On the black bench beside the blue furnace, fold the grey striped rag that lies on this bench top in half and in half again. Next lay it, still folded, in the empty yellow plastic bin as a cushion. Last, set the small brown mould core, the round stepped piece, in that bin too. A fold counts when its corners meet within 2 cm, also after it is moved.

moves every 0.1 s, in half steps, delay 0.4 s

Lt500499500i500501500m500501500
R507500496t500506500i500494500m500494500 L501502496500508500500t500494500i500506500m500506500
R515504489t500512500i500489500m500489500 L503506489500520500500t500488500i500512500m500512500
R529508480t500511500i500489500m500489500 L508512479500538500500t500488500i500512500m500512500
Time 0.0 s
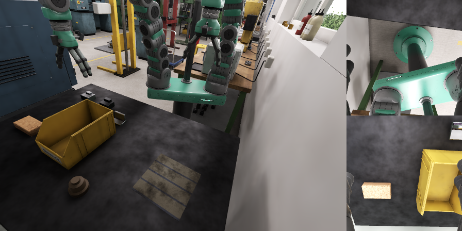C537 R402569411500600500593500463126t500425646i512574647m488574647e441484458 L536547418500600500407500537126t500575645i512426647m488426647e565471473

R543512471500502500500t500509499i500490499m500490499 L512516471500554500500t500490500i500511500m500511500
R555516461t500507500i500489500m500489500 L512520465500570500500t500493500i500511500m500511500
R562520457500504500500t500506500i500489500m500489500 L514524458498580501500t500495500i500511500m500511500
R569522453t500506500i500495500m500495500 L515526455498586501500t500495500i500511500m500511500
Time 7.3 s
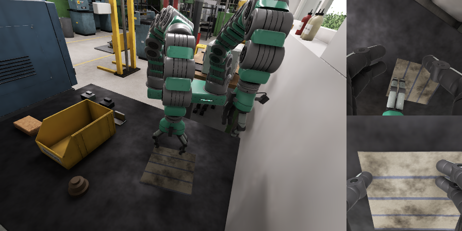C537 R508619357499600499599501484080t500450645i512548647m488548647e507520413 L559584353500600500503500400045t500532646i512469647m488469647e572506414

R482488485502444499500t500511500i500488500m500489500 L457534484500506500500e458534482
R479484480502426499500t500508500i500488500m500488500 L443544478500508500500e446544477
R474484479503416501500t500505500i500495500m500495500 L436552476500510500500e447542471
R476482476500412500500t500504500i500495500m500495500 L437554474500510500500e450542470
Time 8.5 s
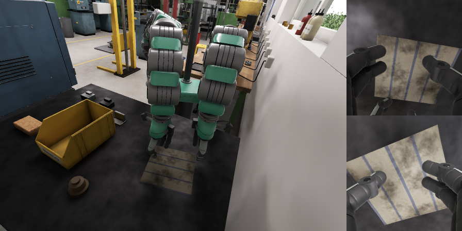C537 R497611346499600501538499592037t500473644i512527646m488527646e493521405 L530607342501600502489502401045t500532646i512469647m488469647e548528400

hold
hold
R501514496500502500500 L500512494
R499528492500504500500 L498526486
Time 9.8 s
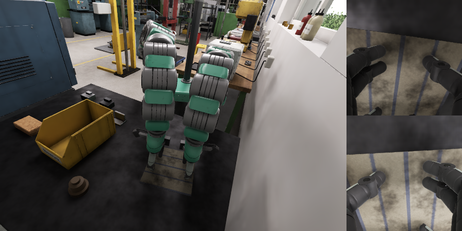C537 R495624342499600502522498598046t500468645i512531646m488531647e491531400 L525623335500600501487501401045t500532646i512469647m488469647e545542393

L500502500
L500504500
R502502499 L500506500
R502504499 L500508500
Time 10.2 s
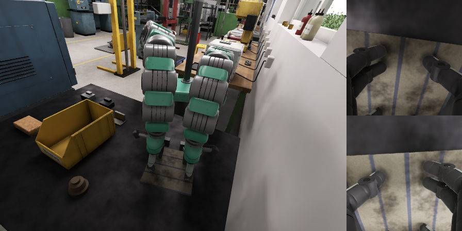C537 R495624342499600501522499598046t500468645i512531646m488531647e491530400 L525624336500600501487501401045t500532646i512469647m488469647e545541393

R500504500
hold
L500506500
R500504500
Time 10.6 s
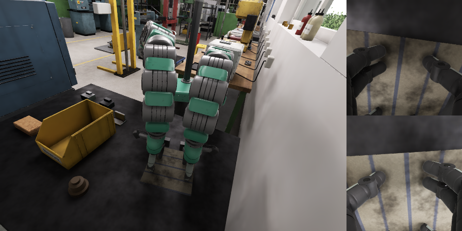C537 R495624342499600501523499597046t500468645i512531646m488531647e491531400 L525624335500600501487501401045t500532645i512469646m488469646e545541393

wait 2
R500506500t500505500i500496500m500495500 Lt500495500i500505500m500505500
L500508500
Ri500496500
Rt500504500i500496500m500495500 Lt500495500i500505500m500505500
R501504502t500504500i500496500m500495500 Lm500505500
Rt500504500i500496500 Lt500496500i500504500
Rt500504500i500496500m500496500 Lt500496500i500504500m500504500
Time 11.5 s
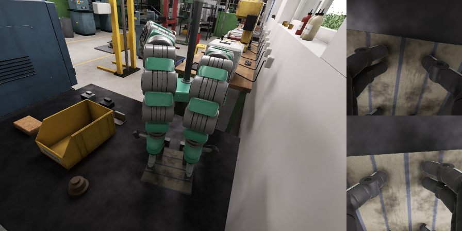C537 R495624342499600501523499597040t500471645i512528646m488528646e491531400 L525624335500600501487501401039t500529645i512472646m488473646e545541393

Rt500504500i500496500m500496500 L501506502t500496500i500504500m500504500
R499504498t500504500i500496500m500496500 Lt500496500i500504500m500504500
Rt500504500i500496500m500496500 Lt500496500i500504500m500504500
R500506500t500504500i500496500m500496500 L500508500t500496501i500504501m500504501
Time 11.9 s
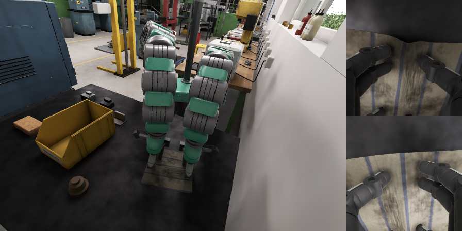C537 R495624342500600501523499597031t500475645i512524646m488524646e491531400 L525624335500600501487501401030t500525645i512477646m488477646e545541393

Rt500504501 Li500504501m500504501
Rt500504501i500497501m500496501 Lt500497500i500504500m500504500
R498504501t500504500i500497501 L502508499t500496500i500505500m500505500
Rt500506499i500496500m500496500 Lt500496500i500505500m500505500
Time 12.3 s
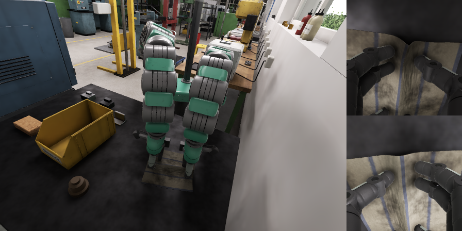C537 R495624342499600501523499597023t500480645i512520646m488520646e491531400 L525624336500600501487501401021t500520645i512481646m488482646e545541393

Rt500506500i500495500m500495500 Lt500496500i500504500m500505500
R500506500i500495500m500495500 Lt500496500i500504500m500505500
Rt500504500i500496500m500495500 Li500504500m500505500
Rt500505500i500496500m500496500 Lt500497501i500504501
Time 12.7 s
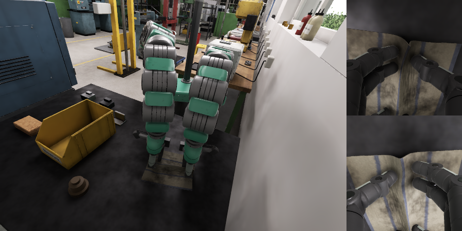C537 R495624342500600501523499597015t500484646i512516647m488517647e491531400 L525624335500600501487501401012t500515645i512487646m488487646e545541393

Rt500505500i500496500m500496500 Lt500497501i500504501m500504501
Rt500505500i500496500m500496500 Li500504500m500504500
Rt500505500i500496500m500496500 Lt500495500i500506500m500506500
Rt500504500i500495500m500495500 L500508500t500500499i500507499m500507499
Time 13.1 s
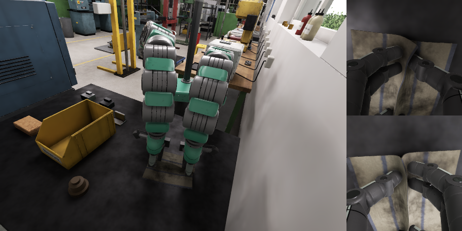C537 R495624342500600501523499597004t500490645i512511646m488511646e491531400 L525624335500600501487501401002t500511645i512492646m488492646e545541393

Rt500501499m500494500 Lt500496498i500504498m500504498
Ri500494500m500499500 L502508499t500491496i500507496m500507496
Rt500507497i500496498m500496498 L502506499t500486495i500509496m500509496
R498506501t500512496i500494497m500494497 Lt500486495i500510496m500510496
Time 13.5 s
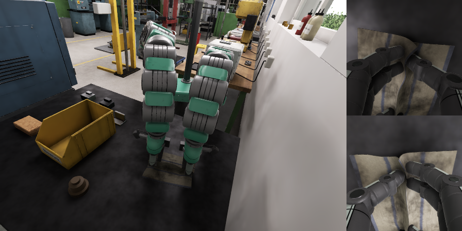C537 R495624342500600501523499597000t500493647i512509647m488509647e491531400 L525623335500600501487501401000t500511646i512493648m488494648e545541393

Rt500516494i500492496m500491496
hold
Rt500514493i500490496 L502508499t500487494
Lm500511495
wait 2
R498492501 L501494502
R498476501 L501480502
R500460500 L502462499
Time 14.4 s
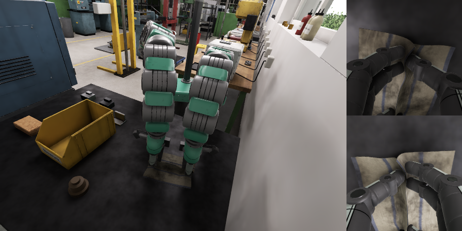C537 R495624342500600501523499597000t500493646i512508647m488508647e491531400 L525623335500600501487501401000t500510646i512494647m488495647e545541393

R500452500 L502452499
R499448503 L502448499
R499450503 L499446498e508484498
R500456500 L500454500e509488495
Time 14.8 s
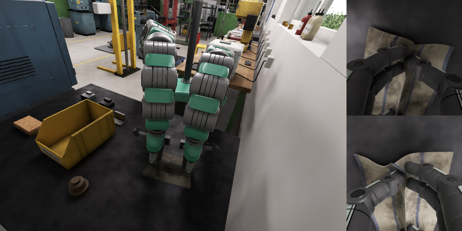C537 R495619342499600501523499597000t500493646i512507647m488508647e491528401 L525619335500600501487501401000t500509646i512495647m488495647e545539394

R499464498 L502466499e509494495
R498480501 L501480497
hold
hold
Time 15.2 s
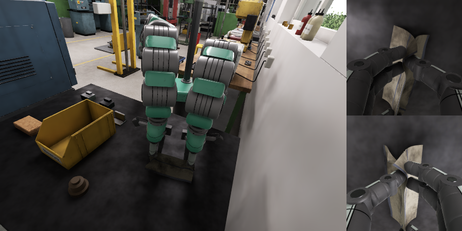C537 R495608342499600501523499597000t500494646i512507647m488508647e490523403 L525608336500600501487501401000t500509646i512495647m488495647e546536394

hold
hold
hold
R500500500
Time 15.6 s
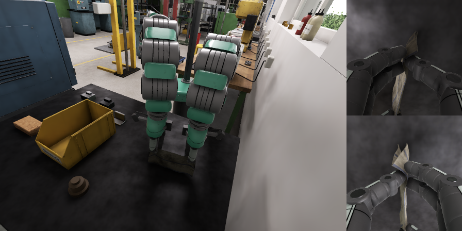C537 R495606342499600501523499597000t500494646i512507647m488508647e490522403 L525606335500600501487501401000t500509646i512495647m488495647e547536393

hold
hold
hold
hold
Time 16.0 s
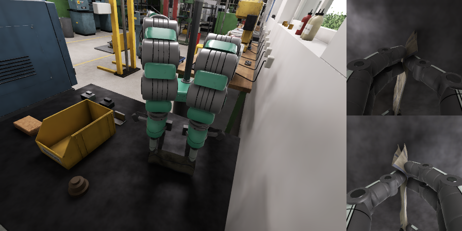C537 R495606342499600501523499597000t500494646i512507647m488508647e490522403 L525606335500600501487501401000t500509646i512495647m488495647e547536393

R501504508496500501500 L503502510496500501500
R504506518492500501500 L504504518492500502500
R508504525490498501500 L505502523490500501500
R508504531488500502500 L507504529488500502500
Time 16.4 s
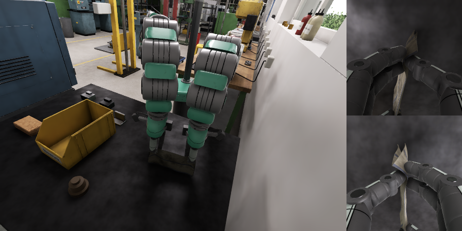C537 R495606342499600501523499597000t500494646i512507647m488508647e490522403 L525606335500600501487501401000t500509646i512495647m488495647e547536393

R509508535489500504500 L509508535488500502500
R508508537487500504500 L508508539485500505500
R508512539482500504500 L509512541483500505500
R506512544478500505500 L510516545480500504500
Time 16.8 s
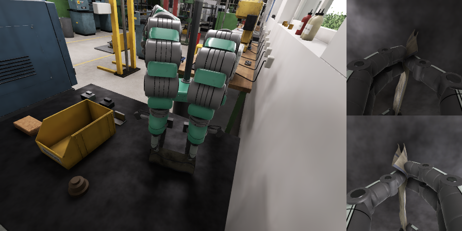C537 R497607347499600494522506597000t500494646i512507647m488508647e496516411 L526607340499600495487495401000t500509646i512495647m488495647e549525401

R506518546478500505500e541476562 L510518545478500505500
R510522545479500507500e531478557 L510522545478500505500
R512532544479500507500e525488553 L512528544477500505500
R510532545477500507500e525496553 L512530543477498505500
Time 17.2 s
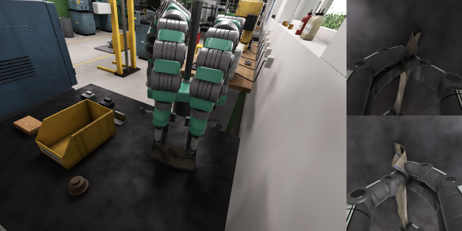C537 R498610355497598482522518596000t500494646i512507647m488508647e506511423 L528610348496598482487482403000t500509646i512495647m488495647e553514414

R510532543475502508500e524504549 L512534543477498505500e501500550
R509536541477502505500 L510534539477500505500e500506546
R507534536480500504500 L507532534480502504500e493512536
R504526526485500505500 L507528527486500502500e488514527
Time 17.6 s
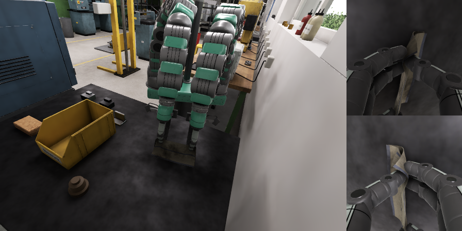C537 R500615364493594466521535591000t500494646i512507647m488508647e511508435 L530616357492594466489465407000t500509646i512495647m488495647e554510427

R504514513490500503500 L502514514490500503500
L501504504496500501500
hold
hold
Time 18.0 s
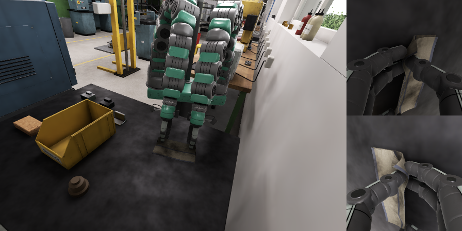C537 R502622371490587452520549585000t500494646i512507647m488508647e515510442 L532622365490587452489451413000t500509646i512495647m488495647e552512435

hold
hold
Rt500511495i500493496m500491496 Lt500489495i500508496m500509496
Rt500503497i500498498m500497498 Lt500496497i500501498m500502497
Rt500494499i500505499m500504499 Lt500504499i500493499m500494499
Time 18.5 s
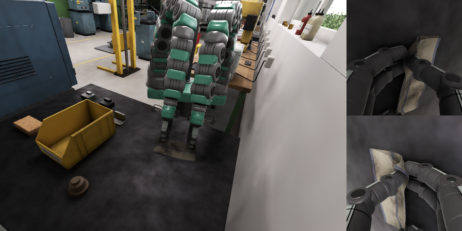C537 R502623372489586451520550584000t500494646i512507647m488508647e516511443 L532623365489586451490450414000t500509646i512495647m488495647e552513436

Rt500490500i500508500m500506500 Lt500507500i500490500m500491500
Rt500489500i500509500m500507500 Lt500508501i500490500m500490500
Rt500493501i500506501 Lt500505501i500494501m500494501
Rt500498500i500502500m500502500 Lm500498500
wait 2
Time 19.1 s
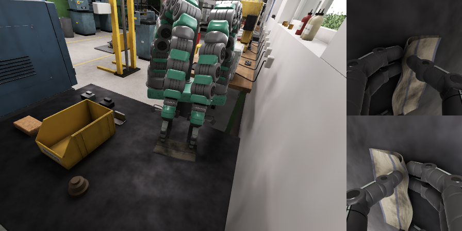C537 R502623372489586451520550584010t500486645i512513646m488513647e516511442 L532623365489586451490450414010t500514645i512487646m488487647e552513436

hold
R502494508t500495500i500506500m500506500 L502496512t500505500i500493501m500495500
R504488518t500489500i500511500m500511500 L505486522502500499500t500510500i500486500m500489500
R505482522502500499500t500484500i500516500m500516500e496480520 L506466525510500499500t500515500i500482500m500485500
R504476520508500499500t500482500i500518500m500518500e487474517 L509450527520500496500i500488500m500488500
R504470513513502496500t500486500i500515500m500515500e477468507 L520436523530496495500i500494500
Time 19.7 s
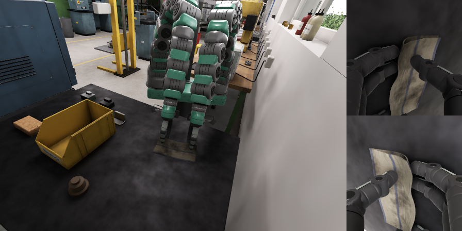C537 R502622373489586451520550584016t500483645i512516646m488516646e516511443 L532622366489586451490450414015t500517646i512485647m488484647e552512437

R505464509518508492500e468466500 L540428519534490495500
R506460498522516489500t500496500e463466484 L567438527531484498500
R505460490523524486500e468474472 L587448537521478502500
R510470478521542481500e486488463 L596454545517476501500
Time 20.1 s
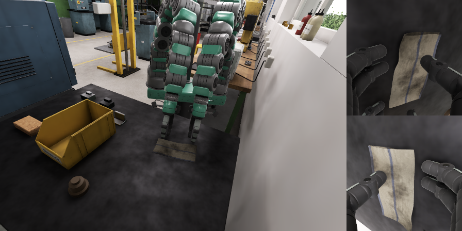C537 R503617377490589455521546586053t500464645i512534646m488534647e514505447 L535612372492592462490461408044t500531646i512469647m488470647e559504439

R515480474518558477500e501500456 L599456546517476501500
R519490473516566478500e511510456 L598458544515476501500
R518492471512568479500 L599458546515474501500
R518498471511570482500 L599458546516474499500
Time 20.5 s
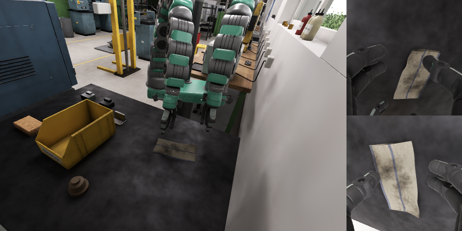C537 R505609375493596471542529586061t500460645i512539646m488539647e508500442 L552600379495597477503477403046t500532646i512469647m488469647e575494442

R518500471512570486500 L599456546516476499500
R518496471511570488500 L598456544516476499500e553474533
R517496474511568488500 L598458544516476497500
R516498472511566490500 L591462542516476497500
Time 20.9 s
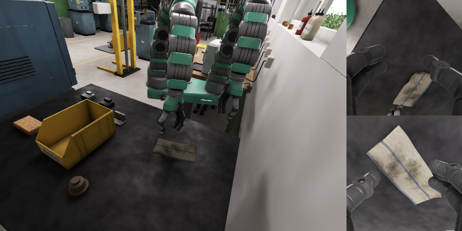C537 R509608370497599484582512556061t500460645i512539646m488539647e510503433 L572591389497599486521487403046t500532646i512469647m488469647e590488450

R515498476512564492500 L579464536514478498500
R514496479509554495500 L559474527510484497500
R511500482507542496500 L538484515506492498500
R504502492505524496500 L520492508504496499500
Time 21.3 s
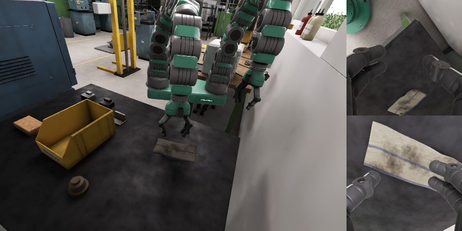C537 R513607364499600494600501509061t500460645i512539646m488539647e511507424 L593582399499600495538496407046t500532646i512469647m488469647e601483458

R501500497
hold
hold
hold
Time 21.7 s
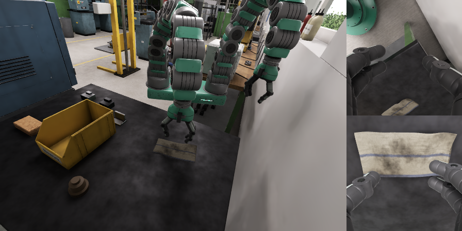C537 R515607361501600500598499478061t500460645i512539646m488539647e509510418 L602578403500600500545500411046t500532646i512469647m488469647e606481461

hold
R501508502
R501520504500502500500
R503538510
R502552514500504500500
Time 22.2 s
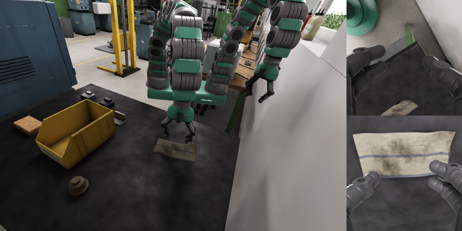C537 R515607361501600500598498478061t500460645i512539646m488539647e509510418 L602578403500600500545500411046t500532646i512469647m488469647e606481460

R502556514
R502548508500502500500
R501538504
R501528502
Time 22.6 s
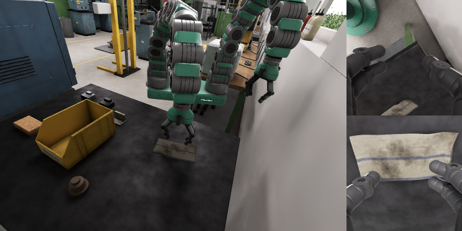C537 R515613362502600500597498477061t500460645i512539646m488539647e510513418 L602578403500600500545500411046t500532646i512469647m488469647e606481460

hold
R500506500
R498502501
hold
